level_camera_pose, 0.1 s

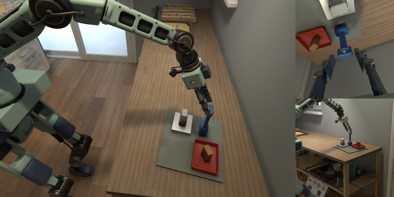R 232 512 471, 48 87 -14, 27 1 96, 56. Camera 707, 0 71 70, 100 1 0
R558628368548587486527501596056

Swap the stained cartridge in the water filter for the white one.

R561633367548587486527501596056
